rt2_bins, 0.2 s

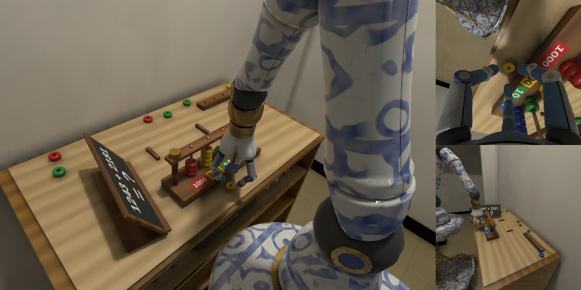R 348 -102 62, 0 -1 -100, 100 -2 0, 39, tips 0 -28 147, 24 13 146, -24 13 147. Base. Camera 75 305 570, 49 -59 -64, -71 -70 10

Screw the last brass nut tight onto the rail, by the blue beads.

0 128 127 127 127 127 130 185 128 128 128 128 128 128 128 128 128 128 128 128
